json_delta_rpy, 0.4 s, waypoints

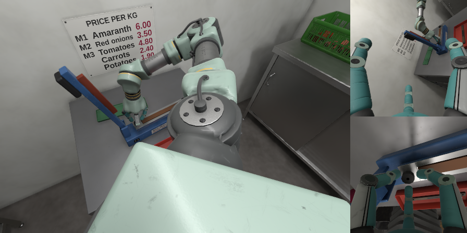R 349 -455 104, 6 7 -100, -100 -6 -6, 36, tips 0 -26 147, 22 13 146, -22 13 146. L 458 45 444, -9 -99 -7, -91 11 -41, 142, tips 0 82 147, 71 -41 147, -71 -41 147. Base. Head -73 51. Camera 48 -74 690, 19 -60 -77, -95 -30 0

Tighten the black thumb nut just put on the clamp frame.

{"right": {"position": {"x": 0.7, "y": 0.9, "z": -5.7}, "rotation": {"roll": -3.2, "pitch": -1.9, "yaw": 43.5}, "grip": 0.19, "thumb": {"thumb_x": 0.0, "thumb_y": 5.0, "thumb_z": 0.0}, "index": {"index_x": -3.0, "index_y": -2.0, "index_z": 0.0}, "middle": {"middle_x": 4.0, "middle_y": -2.0, "middle_z": 0.0}}, "left": {"position": {"x": 0.3, "y": 0.0, "z": 0.1}, "rotation": {"roll": -0.1, "pitch": 0.0, "yaw": 0.0}}}
